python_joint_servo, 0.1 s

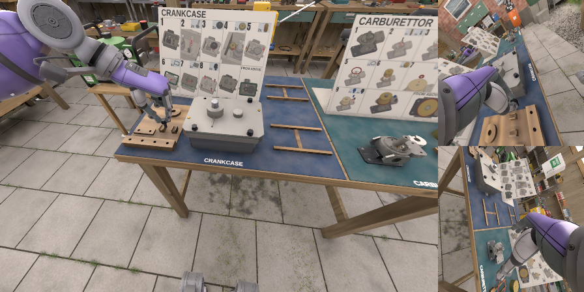R joints 80 137 -32 130 -48 45 137, 348 -386 243, 27 -32 -91, 76 65 0, 96, tips 15 -12 123, 21 106 124, 4 106 125, -13 107 122. L joints 121 70 -81 111 115 -65 -36, 465 194 107, 1 -5 -100, -28 96 -5, 2, tips 15 -33 124, 16 -56 126, 6 -45 63, -10 -42 56. Torso joints 349. Base. Camera 184 10 360, 63 8 -77, 13 -99 0
right.servo_j([1.390, 2.396, -0.567, 2.265, -0.841, 0.785, 2.399])
right.gripper.move(0.096)
right.move_thumb(0.015, -0.012, 0.123)
right.move_index(0.021, 0.106, 0.124)
right.move_middle(0.004, 0.106, 0.125)
right.move_ring(-0.013, 0.107, 0.122)
left.servo_j([2.119, 1.214, -1.406, 1.935, 2.012, -1.133, -0.621])
left.gripper.move(0.002)
left.move_thumb(0.015, -0.033, 0.124)
left.move_index(0.016, -0.056, 0.126)
left.move_middle(0.006, -0.045, 0.063)
left.move_ring(-0.010, -0.042, 0.056)
torso.move(0.349)
base.move(0.000, 0.000, 0.000)

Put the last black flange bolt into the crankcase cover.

right.servo_j([1.389, 2.395, -0.568, 2.266, -0.843, 0.783, 2.400])
left.servo_j([2.193, 1.213, -1.439, 2.033, 1.767, -1.043, -0.133])
left.gripper.move(0.000)
left.move_thumb(0.016, -0.046, 0.120)
left.move_index(0.018, -0.042, 0.121)
left.move_middle(0.006, -0.045, 0.062)
left.move_ring(-0.010, -0.043, 0.056)
